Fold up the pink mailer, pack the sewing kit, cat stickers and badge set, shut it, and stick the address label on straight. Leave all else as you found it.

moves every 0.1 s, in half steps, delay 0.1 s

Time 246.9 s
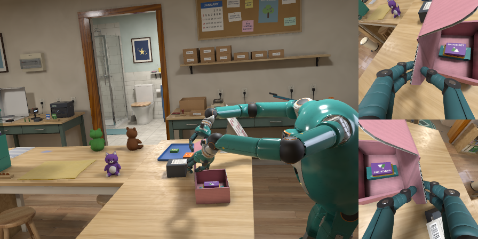C512 R509635696454569444411466532006t500489646i512512647m488512647e601601764 L505635618460570559591534522008t500513645i512488647m488488647e589594539

Rt500505500i500495500m500494500 Lt500495500i500505500m500505500
Rt500506497i500496498m500496498 Lt500499500i500505500m500506500
Rt500516491i500488494m500488494 Lt500495498i500504498m500504498
Rt500525484i500481490m500480489 Lt500484492i500512494m500512494
Rt500528482i500479489m500478488 Lt500474484i500519489m500519489
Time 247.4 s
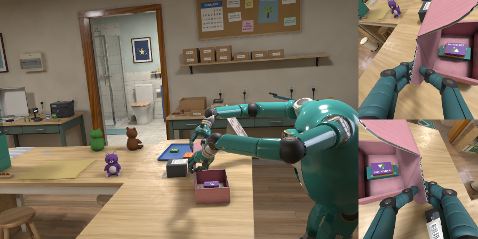C512 R509635696454569444411466531000t500492646i512509646m488509647e601601764 L505635618460570559591534522001t500510646i512492647m488492648e589594539

R503498501500508504500i500478489m500478488e507488510 L502502499500492504500t500472482i500521489m500521488
R504500500502520512500 L505502497499480512500i500521489m500521488
R509500500503528519500t500526484 L508502498500472518500t500474484
R509502500504532520500 L509502500500470521500
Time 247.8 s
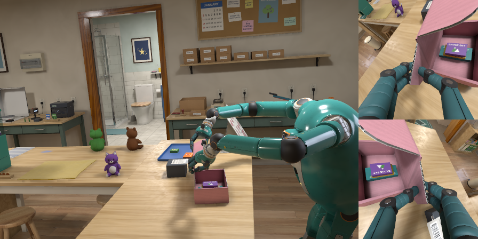C512 R509635696448568448415463537000t500494645i512508646m488508646e603599766 L505636618453568557589537528000t500507644i512493646m488493646e590593538

R509500500503532519500 L510502502500470521500m500522488
R508500498503532519500 L510502502500468518500
R508502498502534517500 L510504502499466514500
R509500495502534512500 L508502502499464512500e489526510
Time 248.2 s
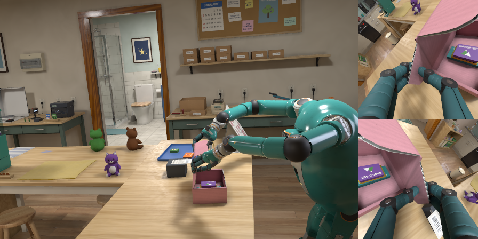C512 R511636696429560463431451553000t500494645i512508646m488509647e606598769 L507636619433560544574549546000t500507644i512493646m488492647e593592535

R509498495500536509500m500476487 L509500504500464509500
R509496495498536505500 L509498504502466504500
R509498495495532496500 L510498506504468495500t500475485m500525486
R510496493491526487500 L510498506509472486500
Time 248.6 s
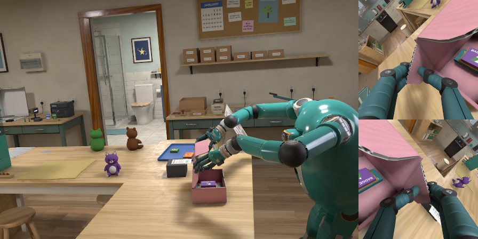C512 R512636695419555480447447567000t500494644i512509646m488510647e603604765 L508636619422556528559553561000t500507644i512492646m488492647e589598538

R510498493487524480500 L510498506511476478500
R511498490483524477500t500525485m500475486e479486477 L511500508514476475500
R510498488482522478500 L510500511516478475500
R509498486479522482500 L511498512520478478500
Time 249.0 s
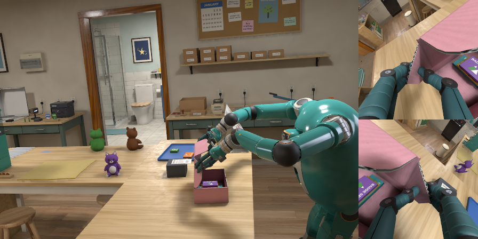C512 R514635693423563491456458580000t500494644i512508646m488510647e599604761 L510635620424563517551541575000t500507644i512493646m488491647e585598543

R508498485475522484500 L510498515522480482500e490496512
R506498486473520487500 L507498514523480483500
R505498484473520487500 L507498514526480484500
R505498484473520487500 L508498516526478484500
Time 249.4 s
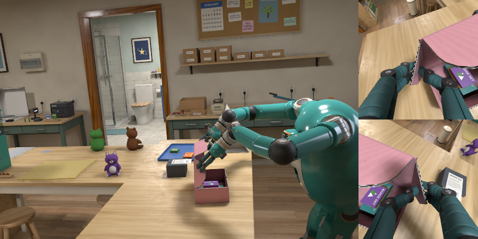C512 R516635691431572491468481593000t500494645i512507646m488509647e597604758 L513635623433573515541519589000t500507644i512494646m488492647e583598546

R505498484472520490500 L506498515527480486500
R503500485469518494500i500481490 L504500516529482491500
R502500483467518497500 L504500516531482495500
R502500483467516502500 L504500516532484497500i500518490m500522487
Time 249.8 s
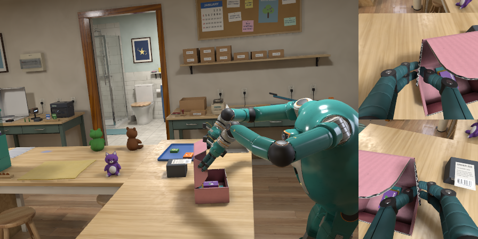C512 R517635688435575486482503598000t500493645i512506645m488508646e596607756 L514635625437575520527497596000t500508645i512494645m488493646e583600547

R501498484468516503500e511524508 L503500514533484498500
R501500484467516502500e510524506 L501500515533484498500
R500500487473512501500t500527483i500483492m500479489e509522504 L502500512527488499500t500473483i500517492m500521489
R502500490486506503500 L501500511514494501500
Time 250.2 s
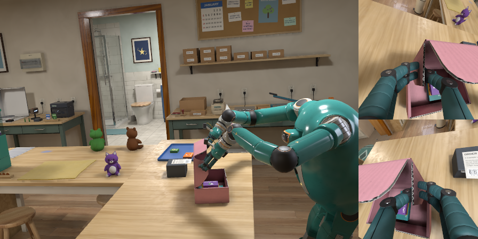C512 R517635686433571478493523597000t500492646i512506645m488507645e598613758 L514635628436572528516477596000t500508645i512495645m488494645e585605545

L501500506
R502498495498498501500 L501500506503502501500
hold
hold
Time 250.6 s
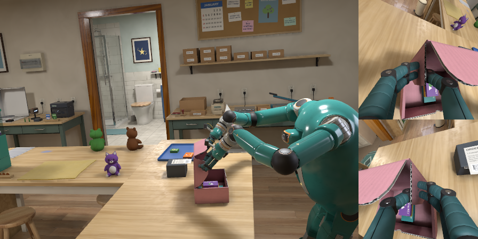C512 R518635685432569476498531595000t500492646i512506645m488507645e599614758 L515635629434569530511469595000t500509646i512495645m488494645e585607545

R515510494499496516500t500523486i500488494m500483491e520534512 L517510502502504517500t500477487i500512495m500517492
R533520494501494531500t500520489i500491496m500486493e542570519 L535520502502506530500t500481490i500509497m500514494e533556473
R542526494500494538500t500517491i500494498m500488495e552590518 L543526500504506537500t500483492i500506498m500512496e542582473
R539524493501496540500t500515492i500495498m500489496e557592510 L538528500504504538500t500485492i500505498m500510496e548590479
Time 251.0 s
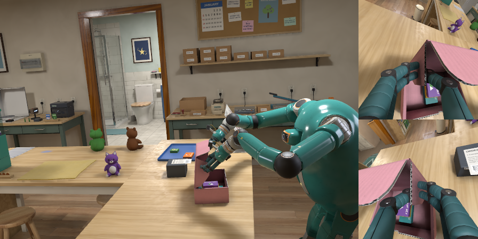C512 R521637685425562476493529595000t500492646i512506645m488508645e603621760 L518637629428562531516471594000t500509646i512495645m488493645e588611542

R536528495500496538500t500513493i500496499m500490497e566598501 L535532502504504538500t500487493i500504499m500509497e554596487
R533530494500498538500t500512494i500496499m500491497e575602492 L533534503504504537500t500488494i500503499m500508497e562602494
R531536495500498538500t500511494i500497499m500492497e584602483 L533538503504502537500i500502499e572606500
R529538496500498538500t500511495i500497500e592602474 L530542502504502538500t500489495i500502500m500507498e585608507
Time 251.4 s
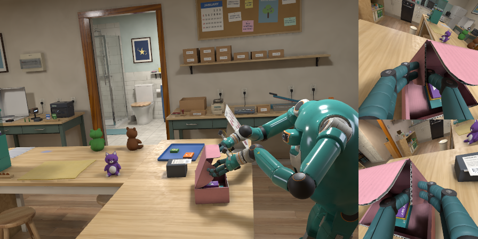C512 R527642684413542475485526595000t500492646i512507645m488508646e616641760 L524642628416542534524474594000t500510646i512495645m488493646e600631539

R527542495500498538500i500498500e602600462 L528546501504502538500e599610516
R524544494501498540500t500511495e607596450 L525548500504502538500i500502501e609606526
R520546496501498540500i500499500m500493497e612588434 L521550500503502539500e618602539
R519548497501496536500e609578420 L519552501501504536500i500501500e619594555
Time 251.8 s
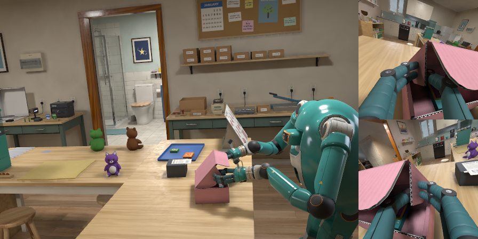C512 R533650684404514474477520595000t500491646i512507645m488508646e637662753 L530650628407514535532480593000t500510646i512494646m488492646e619653542

R514534497502498521500t500510495 L514538501501502522500i500502499m500507497e581558543
Le534522518
Rm500491497 Lt500490495m500508497
hold
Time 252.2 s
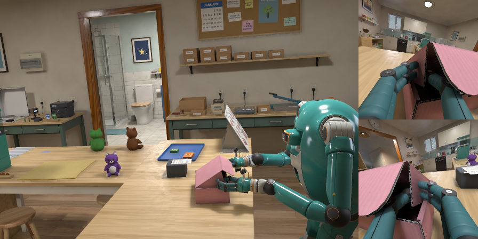C512 R536657683404498473473514595000t500492646i512508645m488509646e652672742 L533657628407498536536485592000t500509646i512493646m488492646e635666550

hold
Rt500507497m500493498 Lt500492497i500501500m500506498
Rt500503499i500499500m500498499 Lt500497499m500502499
Rt500499500i500501500m500501500 Lt500501500i500499500m500499500
Rt500498500i500502500m500502500 Lt500502500i500498500m500498500
Rt500497500i500504500m500503500 Lt500503500i500496500m500497500
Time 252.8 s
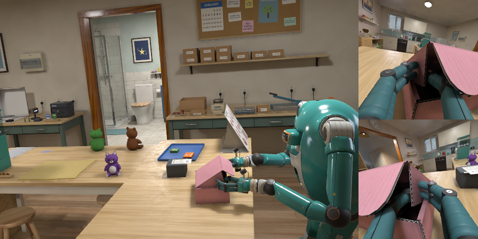C512 R536657683404498473473514595000t500491646i512508645m488510646e652672742 L533657628407498536536485592001t500510646i512493646m488491646e635666550

R499502498501498502500t500496500i500504500m500504500 Lt500504500i500496500m500496500
Rt500487500i500514501m500513500 Lt500512499i500487500m500488499
R498502501500500500500t500488499i500516500m500514499 Li500487500m500486499
R498500501i500510501m500514499 Li500490500m500486499
